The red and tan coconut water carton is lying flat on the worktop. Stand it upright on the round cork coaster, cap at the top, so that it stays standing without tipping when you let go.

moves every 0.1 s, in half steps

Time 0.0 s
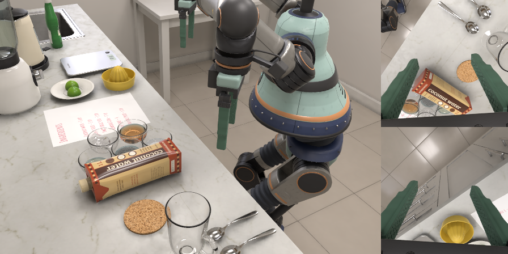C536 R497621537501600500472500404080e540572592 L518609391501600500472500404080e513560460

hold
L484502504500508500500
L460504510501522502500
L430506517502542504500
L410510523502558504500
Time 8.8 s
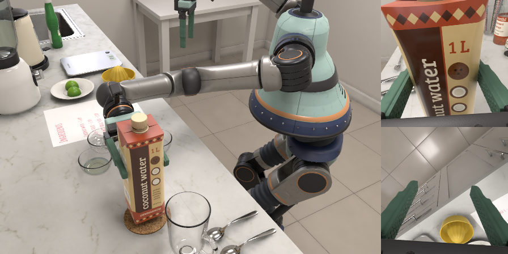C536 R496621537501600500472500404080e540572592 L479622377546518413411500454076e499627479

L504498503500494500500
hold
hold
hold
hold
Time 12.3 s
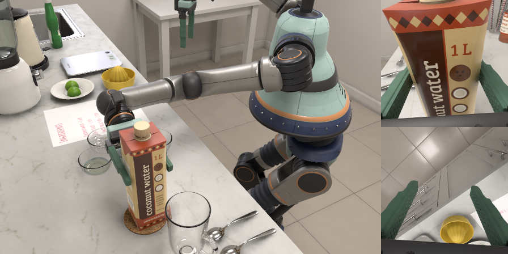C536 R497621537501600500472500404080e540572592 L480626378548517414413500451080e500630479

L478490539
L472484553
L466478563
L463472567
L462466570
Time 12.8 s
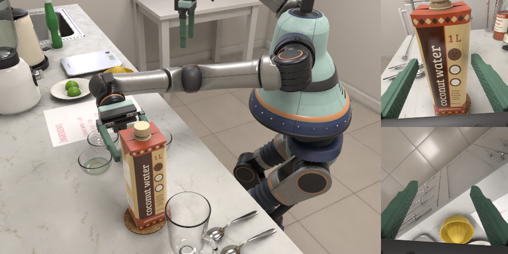C536 R497621537501600500472500404080e540572592 L472621392548518414412499452080e500626484

L463462567
L471462556
L479468541
L489482522
hold
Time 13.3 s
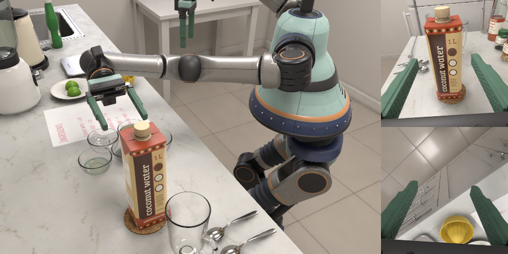C536 R497621537501600500472500404080e540572592 L465613405548518414413499452080e499619485

hold
hold
hold
L499502498
L499504498
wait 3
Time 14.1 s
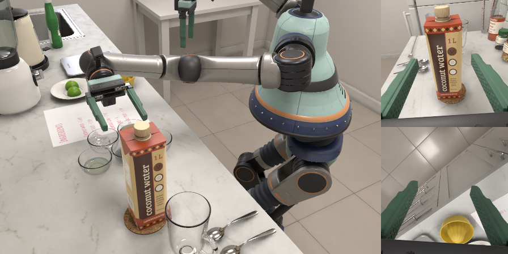C536 R497621537501600500472500404080e540572592 L465613405548518414413499451080e499619485

hold
hold
hold
hold
hold
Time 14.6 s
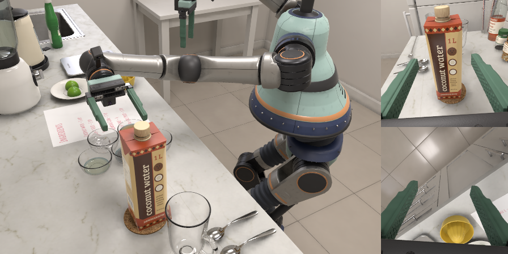C536 R497621537501600500472500404080e540572592 L465613405548518414413499451080e499619485

done
